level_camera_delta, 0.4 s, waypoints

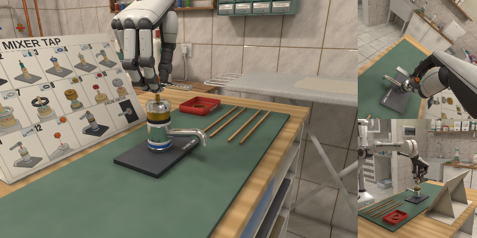R -50 115 538, 2 100 -2, -53 -1 -85, 22, tips 22 44 176, 34 87 178, 9 87 177, -14 61 80, -31 59 72. Camera 296, -1 35 94, 100 2 0

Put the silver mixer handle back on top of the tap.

R501505501500498498485t503532489i497484495m499484493r500500500l501500500
